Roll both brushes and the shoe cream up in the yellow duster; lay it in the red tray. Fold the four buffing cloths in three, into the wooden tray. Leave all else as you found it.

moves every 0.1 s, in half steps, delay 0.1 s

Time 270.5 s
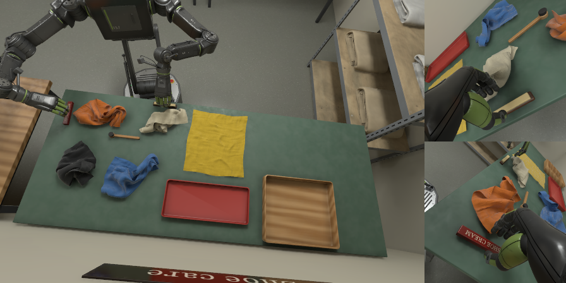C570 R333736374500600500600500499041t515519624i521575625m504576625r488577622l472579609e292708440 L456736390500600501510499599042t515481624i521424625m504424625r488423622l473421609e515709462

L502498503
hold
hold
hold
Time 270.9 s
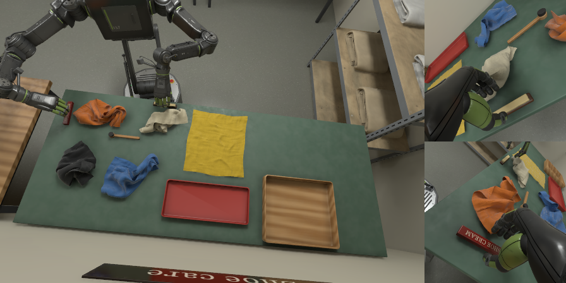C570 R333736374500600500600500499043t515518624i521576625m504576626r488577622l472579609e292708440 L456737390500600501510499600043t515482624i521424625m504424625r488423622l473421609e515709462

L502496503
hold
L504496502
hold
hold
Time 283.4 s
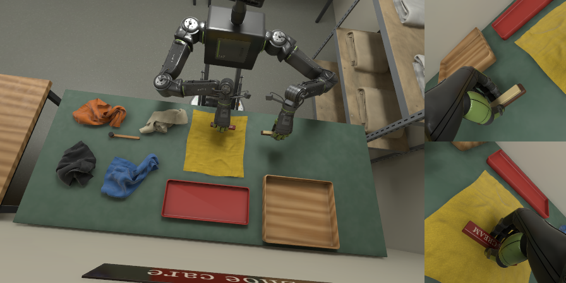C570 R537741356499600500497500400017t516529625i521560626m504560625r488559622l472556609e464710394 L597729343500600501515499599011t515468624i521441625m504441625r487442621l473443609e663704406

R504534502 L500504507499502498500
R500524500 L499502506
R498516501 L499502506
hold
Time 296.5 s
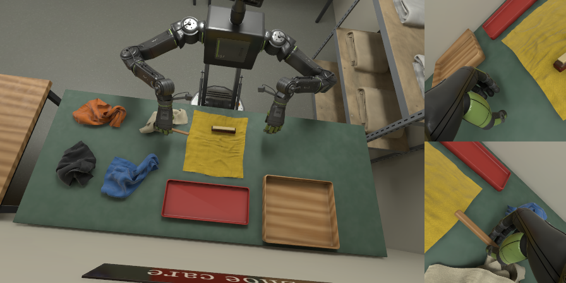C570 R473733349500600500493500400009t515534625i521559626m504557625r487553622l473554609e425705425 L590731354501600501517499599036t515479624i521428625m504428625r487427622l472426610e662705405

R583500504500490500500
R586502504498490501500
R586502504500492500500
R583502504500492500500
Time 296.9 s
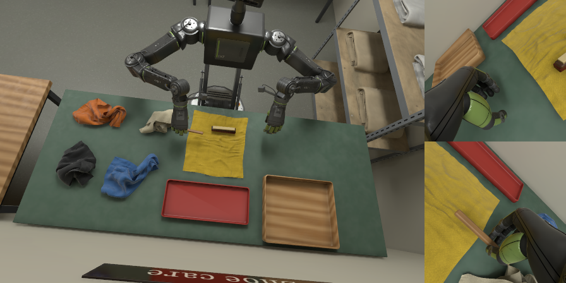C570 R491733349500600500500500400009t515534625i521559626m504557625r487553622l473554609e433707415 L590731354501600501517499599036t515479624i521428625m504428625r487427622l472426610e662706405

R580504503500492500500
R576506504500492500500
R567510502500494500500 L499498503
R556514503499496498500
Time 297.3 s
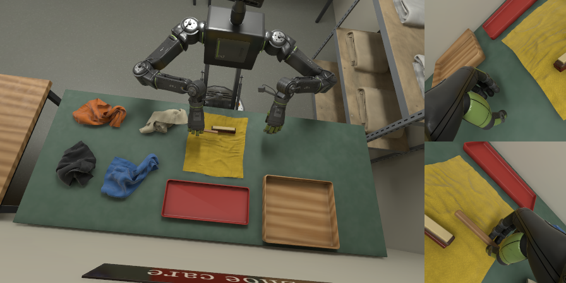C570 R509735349500600500506500400009t515534625i521559626m504557625r487553622l473554609e443709406 L590731354501600501517499599036t515479624i521428625m504428625r487427622l472426610e662706405

R544520504499496498500e526506482
R526526506500496500500
R507528507
R500526507500498500500
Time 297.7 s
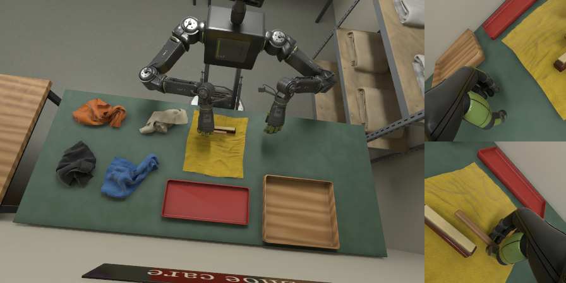C570 R517740350500600500508500400009t515534625i521559626m504557625r487553622l473554609e446711404 L590731354500600501517499599036t515479624i521428625m504428625r487427622l472426610e662705405

R498518504
R499508503
hold
R498498501
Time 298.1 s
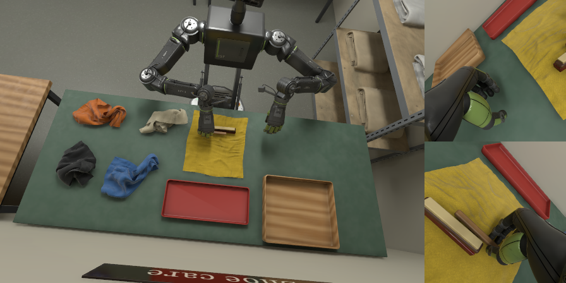C570 R517744350500600500509500400009t515534625i521559626m504557625r487553622l473554609e446712404 L590731354501600501517499599036t515479624i521428625m504428625r487427622l472426610e662705405

hold
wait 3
R497498502
hold
Rt496515495i500491497r501495498
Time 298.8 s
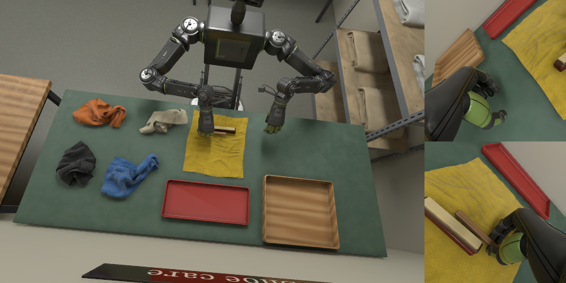C570 R517744350500600500509500400009t515534625i521559626m504557625r487553622l473554609e446712404 L590731354501600501517499599036t515479624i521428625m504428625r487427622l472426610e662705405

hold
hold
R501506504
R502514506
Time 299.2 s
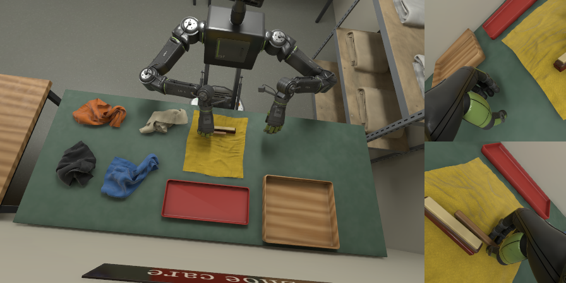C570 R517744350500600500509500400009t515534625i521559626m504557626r487553622l473554609e446713405 L590731354501600501517499599036t515479624i521428625m504428625r487427622l472426610e662705405

R503514505
R502512503
hold
R499500503
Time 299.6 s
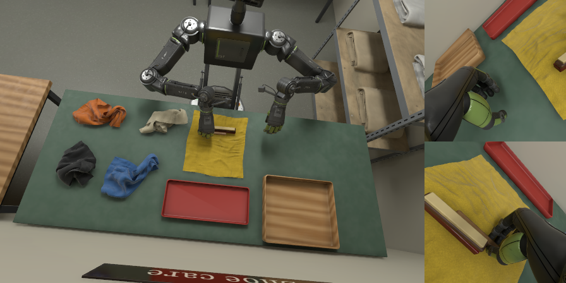C570 R517747351500600500509500400009t515534625i521559626m504557626r487553622l473554609e446714405 L590731354501600501517499599036t515479624i521428625m504428625r487427622l472426610e662705405

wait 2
Rt498511497i500493498m500498499r501496498
Rt499504499i500498500m500499500r500499499
Rt500499500i500501500m500501500r500501500l500501500
Rt500497500i500503500m500504500r500503500l500504500
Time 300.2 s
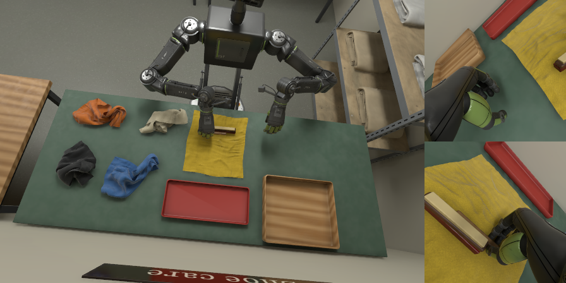C570 R518747351500600500509500400010t515533625i521559626m504557626r487553622l473554609e446714405 L590731354501600501517499599036t515479624i521428625m504428625r487427622l472426610e662705405

Rt500495500i500505500m500506500r500505500l500506500
Rt500493499i500509499m500509500r500513500l498512501
Rt500496499i500506499r500512500l499511501
Rl500508500
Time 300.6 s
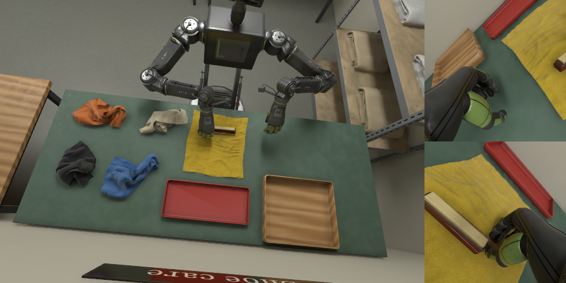C570 R518747351500600500509500400023t515527625i521566626m504565626r487562622l472563609e446714405 L590731354501600501517499599036t515479624i521428625m504428625r487427622l472426610e662705405

Ri500499500l501504500
Ri500499500
hold
hold
Rt500501500
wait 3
R497480502t500498500i500502500m500501499r500501500l500501500 Lt500498500r500504500l500503500
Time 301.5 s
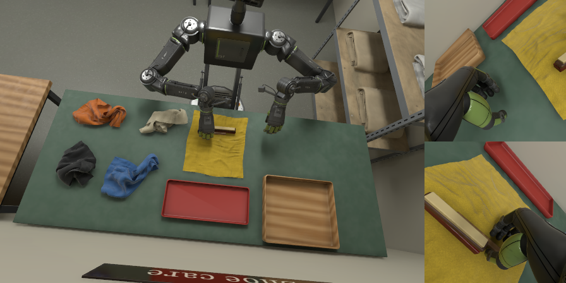C570 R518747351500600500509500400025t515527624i521567625m504567626r487568622l473569609e446714405 L590731354501600501517499599036t515479624i521428625m504428625r487427622l472426610e662705405

R493462505500502500500 L496498505t500493499i500502500m500502500
R484452519500508500500m500501500 L481502515500498500500t500498500i500499500m499500500
R474454533500514500500 L462506526503496501500t500494499i500503500m500502500
R467468547503516501500 L442510535503494501500t500500501i500503500m500503500e459502458
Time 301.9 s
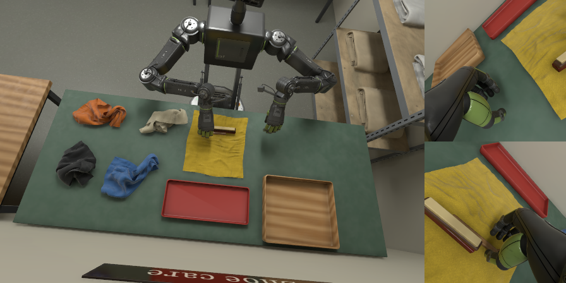C570 R515740353500600500505500400028t515525624i521568625m504568625r487569622l473570609e444710405 L588732356500600501516499599032t515475624i521428625m504429625r487431622l472429610e660706403

R468480559503516501500e474486518 L430512539502494499500t500497500i500502500m500501500
R471494564503512501500 L429514535502496499500t500501500i500502500m500502500
R479502561503508501500 L434516528502496499500t500501500
R485508556504508499500 L444520524503496501500m500501500
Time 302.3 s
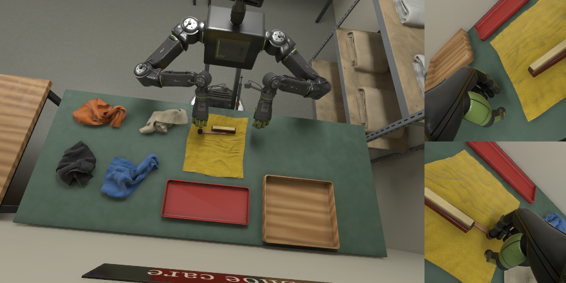C570 R509737366500600502494502400028t515525624i521569625m504568625r487569622l473570609e438709410 L573735363501600503512497599027t515473624i521431625m504431625r487431622l472429610e647708392

R490510546503508501500 L455522519
R496516529 L470526513502498499500
R501522519 L481530511
R502522510502500499500 L491526508
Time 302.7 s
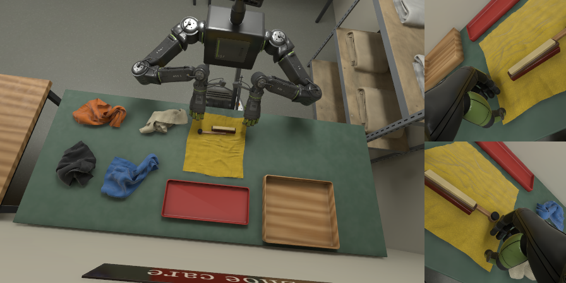C570 R507740374500600503490503401028t515525624i521569625m504568625r487569622l473570609e437711412 L564741367501600504510496599028t515474624i521432625m504432625r487431622l472429610e640711388

R501518504 L497518507
R501510502 L499510503
hold
L501498502
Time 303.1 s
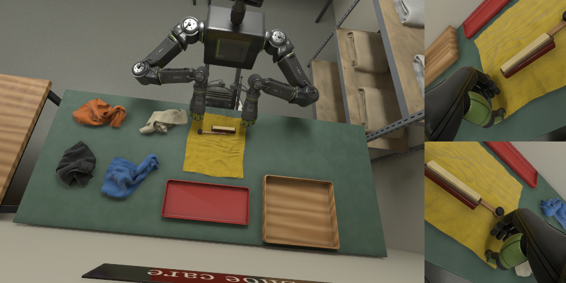C570 R507744375501600504490504401028t515525624i521569625m504568625r487569622l473570609e436713413 L563745367501600504510496599028t515474624i521432625m504432625r487431622l472429610e640713388

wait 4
R501498502
hold
R501498502
hold
hold
R502504503496500501500 L499506503497500502500
R502512503494500502500 L498514504494500502500
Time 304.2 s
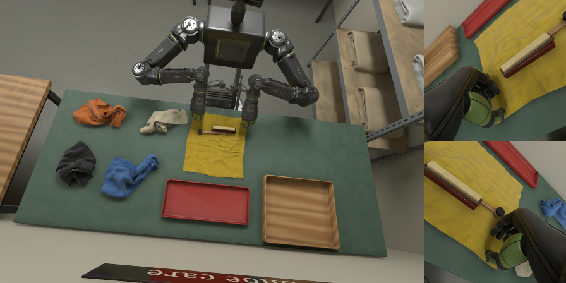C570 R507744375501600503490503401028t515525624i521569625m504568625r487569622l473570609e436713413 L563745367501600504510496599028t515474624i521432625m504432625r487431622l472429610e640714388

R502516503494500502500 L498516504493500500500
R502516503493500500500 L498514504493500500500
R502512503493500500500 L499514503494500502500
R502510503 L499510503496500501500
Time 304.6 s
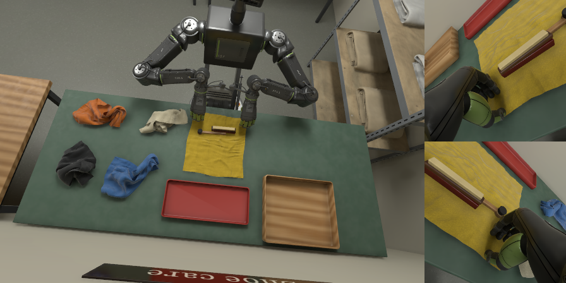C570 R508747375500600498490498401028t515525624i521569625m504568625r487569622l473570609e436716414 L563749368500600499510501600028t515474624i521432625m504432625r487431622l472429610e640716389

hold
hold
L500500500
Rt500500501
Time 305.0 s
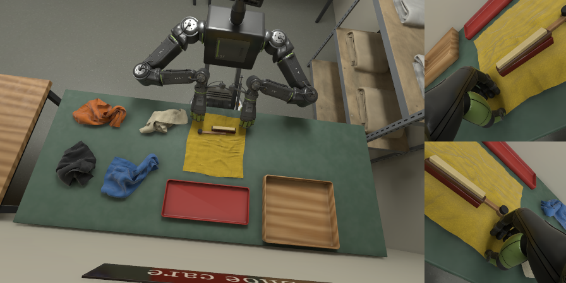C570 R508748375500600497490497401028t515525624i521569625m504568625r487569622l473570609e436716414 L563750367500600498510502599028t515474624i521432625m504432625r487431622l472429610e640717389

Rt500504501i500496500m500495500r500494500l500495500 Lt500495500i500504500m500505500r500506500l500505500
R500500500
R499502498t500506500i500495500m500495500r500494500l500495500 L500500500t500495500i500504500m500505500r500506500l500506500
R499504496t500506500i500495500m500495500r500494500l500494500 L501500497t500496500i500504500m500505500r500506500l500506500
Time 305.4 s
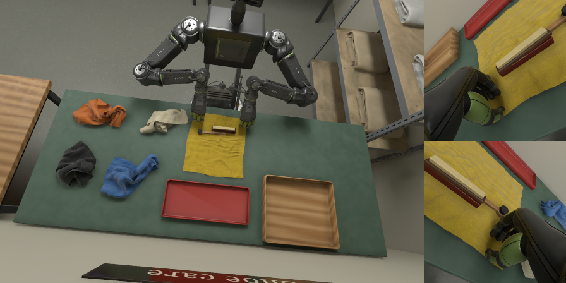C570 R508748375500600497490497401021t515528625i521565625m504564625r487563622l473566610e436716414 L563750367500600498510502599019t515470624i521436625m504436625r487437622l472434610e640717389

Rt500506500i500495500m500495500r500494500l500494500 L499500496t500496500i500504500m500505500r500506500l500507500
R499504498t501506500i500495500m500495500r500494500l500494500 L499500496t500496500i500504500m500505500r500506499l500506500
R498504497498500501500t501506500i500495500m500494500r500494499l500494500 L501500497t500496500i500504500m500505500r500506499l501507499
R498504497t501507500i500495500m500494500r500494499l500494500 L501500497t500496500i500504500m500505500r500506500l501507499
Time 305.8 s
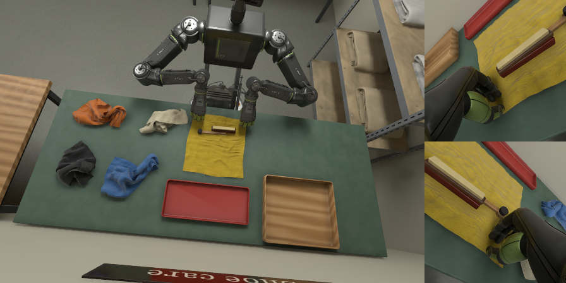C570 R508748374500600497490497401009t515534625i521559625m504557626r487556622l473558610e436716414 L563750366500600498510502599009t515466624i521440625m504442625r487444621l472442610e640717389

R499504498t500507500i500495500m500494500r500494500l500494500 L501500497t500495500i500504500m500505500l500506500
R499504498t500507499i500495500m500494500r501495500l500494500 L499500498t500495500i500504500m500505500r500505500l500505500
Rt500509499i500495500m500494500r501495500l500494500 Lt500495500i500504500m500505500r500506500l500505500
Rt500509499i500494500m500494500 Lt500495500i500505500m500505500
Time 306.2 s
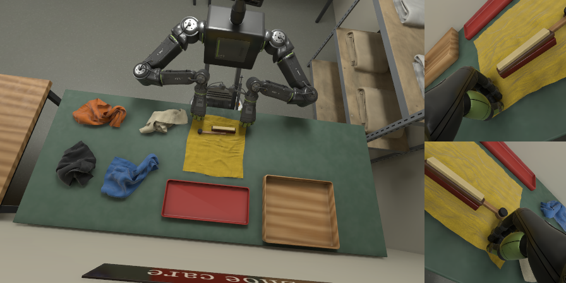C570 R508748373500600496490496401000t515539625i521553626m504552626r488549622l472551610e436716414 L562750366500600498510502599000t515461625i521445625m504448626r487450622l472449609e640717389

Ri500494499m500498499r500498500 Lt500494500i500505500m500505500
Rt501510496i499494498m501495497 Lt499494500i500505500
Rt503528489i498485494m501490495 L501500502t499494499i500506498
Rt505541479i497478489m501486493 Lt500490496i500507497m500504498
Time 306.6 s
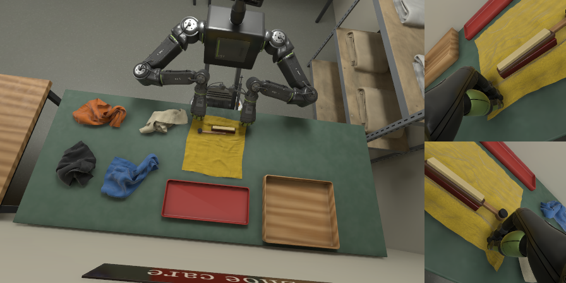C570 R508748373500600496490496401000t514543625i521551626m504550626r488547622l473549610e436716414 L562750366500600498510502599000t515458626i521448626m504452626r487453622l472451609e640717389

Rt506543476i497476487m501485492 Lt502472489i498516494m501508496
Lt505458478i497521489m501511493
Ri496476488 Lt506455475i497523488m501511493
Lt506458476
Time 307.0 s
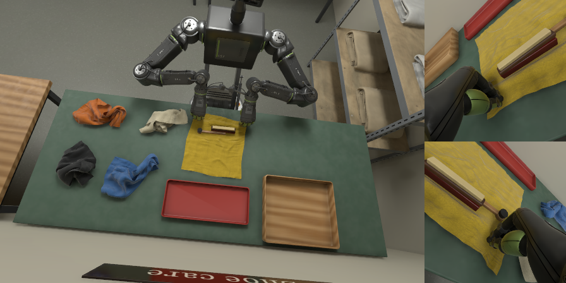C570 R508748373500600496490496401000t514549624i522551626m505547625r488547622l473549610e436716414 L563750366500600498510502599000t515453624i522449626m505454625r487453622l472451609e640717389

hold
R499500503 L499496503t506461477
R499494503 L499490503
R501488502 L499486503
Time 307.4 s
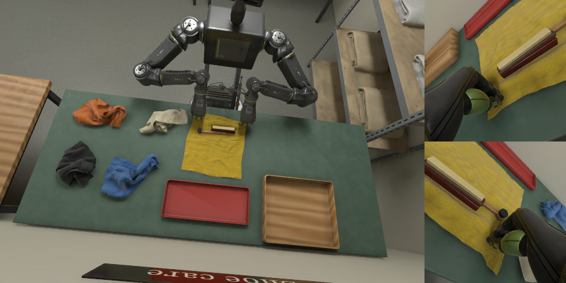C570 R507748373499600497490497401000t514549624i522551626m505547625r488547622l473549610e436716414 L562750366500600498510502599000t515452624i522448626m505453625r487453622l472451609e640716389

R501482502 L501482502
R501482502 L500482500
R501484502e499486496 L501484502
R500488500t501494501i499500500m499503500r500504500l500504500 L501488502t500502500i499503499m499498500r500498500l500499500
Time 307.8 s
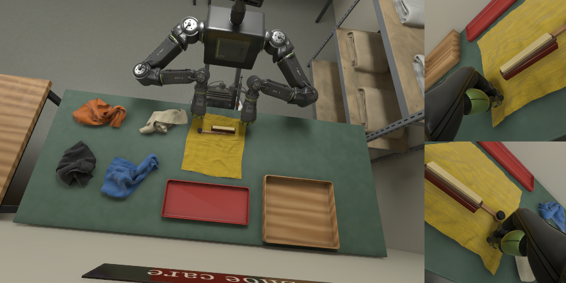C570 R508745373499600496490496401000t514549624i522551626m505547625r488547622l473549610e437714413 L562746366500600498510502599000t515452624i522448626m505453625r487453622l472451609e640715388

Lt500506500i500501500m498496501r500496500l500496500
Lt499505500i500501500
Rt501500499i499496498 Lt499503499m499497501
Rt501506497i499493497m500500499 Lt499499499m500499500
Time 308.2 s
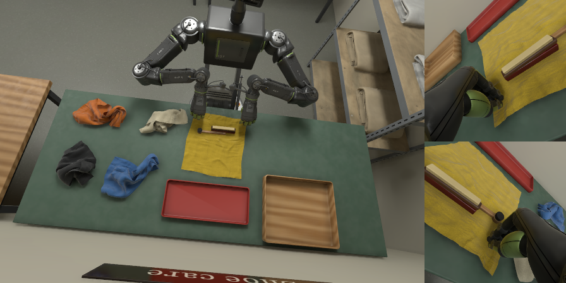C570 R508744373499600497490496401000t515545624i522553626m504548625r488551622l473553610e437713413 L563746366500600498510502599000t514458624i522448626m503450626r487450622l472447609e640715388

Rt501507497 Lt500497499i500502500
Ri499494498 Lt502486495i499507497m500503498
Rt500500499i499497499m499502501 Lt502481492i498511496m500505497
Lt501494498i499502499m500502499e503492501
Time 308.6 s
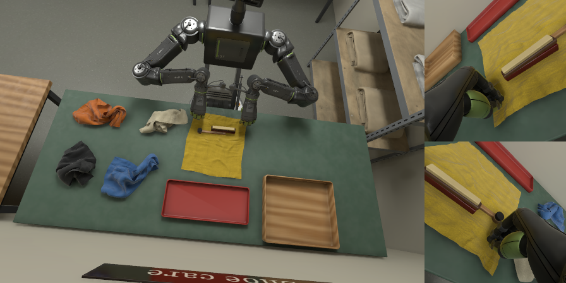C570 R507745373499600497490496401000t515546623i522553626m504549624r488551622l473553610e437713413 L563746366500600498510502599000t513456623i522451625m503450625r487449622l472447609e640715388

L499500503t501499499i500499500m501500500
Ri500497499e498492504 Lt501501500i500498501m501500500e502490503
Re497488507 Le503488505
R499500503e498486508 L500498500t501497499i500499500e505484507
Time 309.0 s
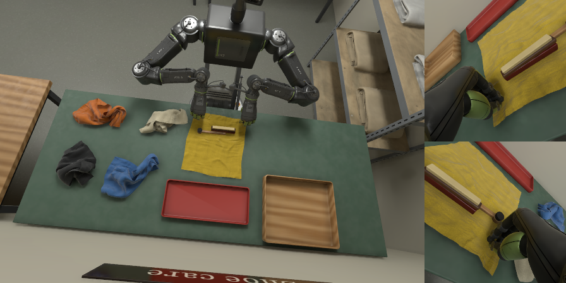C570 R508744373499600496490496401000t514545623i522552626m503549624r488551622l473553610e436712413 L562746366500600498510502599000t513458624i522450626m504449626r487449622l472447609e640712389

Re498486508 Lt501496499m500501500e505486507
Re498484508 Li500501500e504484509
Rt500500499e500482510 Lt501497499i500499500e504482509
Ri500498499e498480511 Lm500501499e504478509
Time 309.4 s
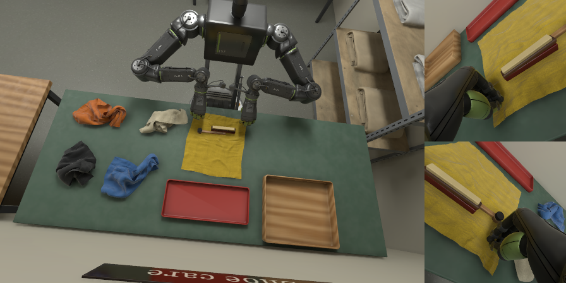C570 R508744373499600497490497401000t514545622i522552626m503549624r488551622l473553610e436708415 L562746366500600498510502599000t513457623i522449626m504449626r487449622l472447609e641708391

Re500478510 Lt501497499i500501500m500502499e504478509
Rt500501500e500478510 Lt501497499e504478509
Rm500501501e500478510 Le502480510
Ri499499500e500478510 L500498500e502478510
